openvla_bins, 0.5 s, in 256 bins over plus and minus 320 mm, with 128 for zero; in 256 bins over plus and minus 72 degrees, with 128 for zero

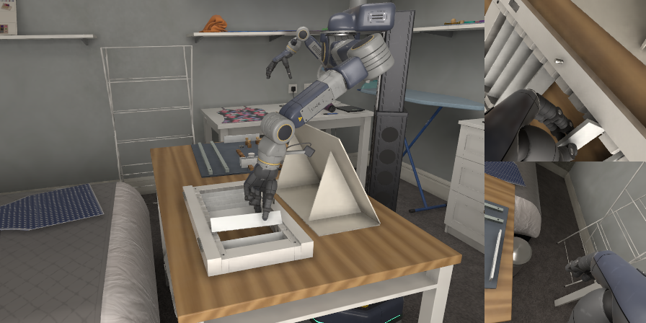R 193 -444 1855, 2 95 31, -96 -7 28, 96, tips 15 -12 123, 21 106 124, 4 106 125, -13 107 122, -28 104 102. L 58 144 943, -7 96 -26, 27 -24 -93, 2, tips 14 -37 124, 23 -53 125, 6 -54 125, -10 -43 56, -22 -42 51. Base. Camera 490, -2 -95 -31

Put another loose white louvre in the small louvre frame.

128 128 128 128 128 128 255 128 128 128 128 128 128 128 128 128 128 128 128 128 128 128 129 133 127 128 130 127 0 128 128 128 128 128 128 128 128 128 128 128 128 128 128 128 128 128 128
